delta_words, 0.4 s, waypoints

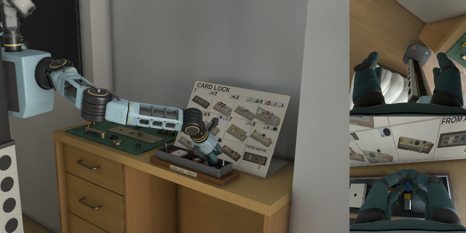R 134 556 1442, 35 75 56, 75 13 -64, 0, tips 19 -6 131, 19 7 131, -19 12 131, -19 -10 131. L -727 356 2018, 0 100 0, 98 0 -18, 112, tips 19 66 131, 19 -66 131, -19 -66 131, -19 66 131. Base. Camera 613, 0 27 96, 100 0 0

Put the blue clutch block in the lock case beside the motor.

R left 1 down 1 away 3 tipnear 3 tipright 1 open 1t500503499i500497499m500494498r500506498 L right 0 tipaway 0 B500500500
